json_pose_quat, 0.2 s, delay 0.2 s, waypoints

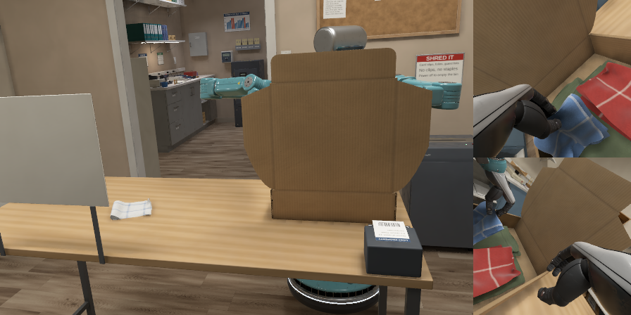R 508 -203 223, 15 8 -99, 87 45 17, 36, tips 15 22 124, 21 72 125, 4 72 125. L 500 90 144, -14 0 -99, -99 -2 14, 0, tips 17 -42 123, 21 -57 125, 4 -57 125. Base. Camera 1847 25 536, -93 -25 -27, -24 97 -7
{"right": {"position": [0.508, -0.203, 0.223], "rotation": [0.042, 0.517, 0.852, 0.074], "gripper": 0.036, "thumb": [0.015, 0.022, 0.124], "index": [0.021, 0.072, 0.125], "middle": [0.004, 0.072, 0.125]}, "left": {"position": [0.500, 0.090, 0.144], "rotation": [0.051, 0.711, -0.700, -0.049], "gripper": 0.000, "thumb": [0.017, -0.042, 0.123], "index": [0.021, -0.057, 0.125], "middle": [0.004, -0.057, 0.125]}, "base": [0.000, 0.000, 0.000]}

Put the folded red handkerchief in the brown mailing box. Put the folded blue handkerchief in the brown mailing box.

{"left": {"position": [0.518, 0.090, 0.126], "rotation": [0.048, 0.711, -0.700, -0.046], "thumb": [0.016, -0.050, 0.120], "index": [0.021, -0.049, 0.122], "middle": [0.004, -0.054, 0.123]}}
